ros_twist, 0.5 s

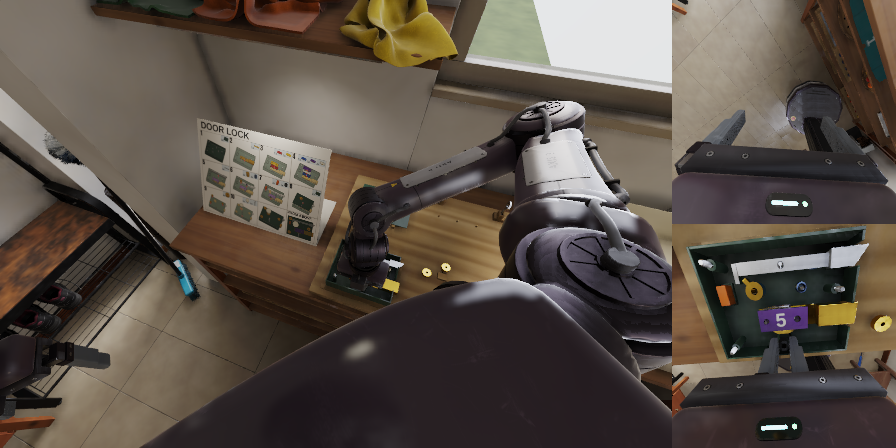R 295 -212 60, 0 0 -100, -77 -64 0, 14. L 333 311 264, 0 0 -100, 0 -100 0, 110. Base. Head -30 56. Camera 117 -35 696, 49 -29 -83, -50 -86 0

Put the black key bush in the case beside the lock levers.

right_twist: {linear: {x: -0.001, y: -0.001, z: -0.013}, angular: {x: 0.18, y: -0.20, z: 0.00}}
right_gripper: {position: 0.007}
left_twist: {linear: {x: 0.000, y: 0.000, z: 0.000}, angular: {x: 0.00, y: 0.00, z: 0.00}}
left_gripper: {position: 0.110}
cmd_vel: {linear: {x: 0.000, y: 0.000}, angular: {z: 0.000}}
head: {pan: 0.00, tilt: 0.00}
